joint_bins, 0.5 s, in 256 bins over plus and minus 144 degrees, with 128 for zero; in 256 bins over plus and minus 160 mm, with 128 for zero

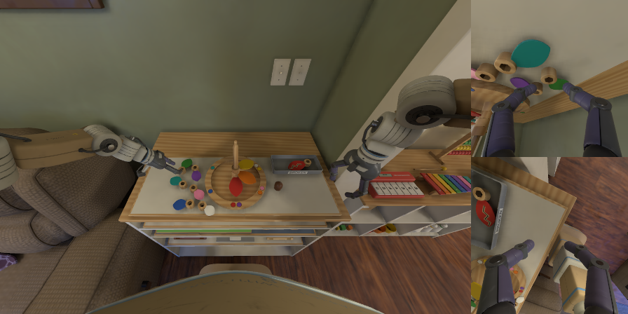R joints 113 48 -125 108 -69 9 -54, 369 -352 176, 0 0 -100, -93 -36 0, 50, tips 0 -34 146, 0 33 147. L joints 80 40 -110 74 -32 5 -9, 529 270 68, 35 -35 -87, 71 70 0, 43, tips 0 30 146, 0 -29 147. Torso joints 626. Base. Head 0 49. Camera 95 0 633, 66 0 -75, 0 -100 0

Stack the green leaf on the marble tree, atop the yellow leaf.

128 128 128 128 128 128 128 101 128 128 128 128 128 128 124 124 128 121 131 129 127 60 128 121 128 128 136 128 128 128 128 128 128 128
